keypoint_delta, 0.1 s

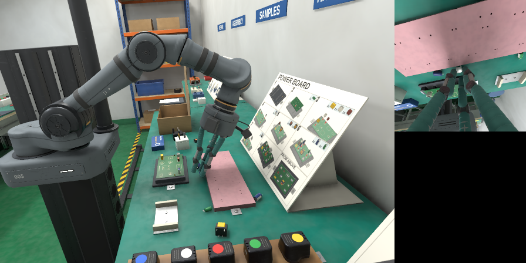R -19 368 623, -40 92 -4, 54 20 -82, 18. Base. Camera 396, -3 36 93, 100 7 0

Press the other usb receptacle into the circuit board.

R491493499525510499522505507 B500500500
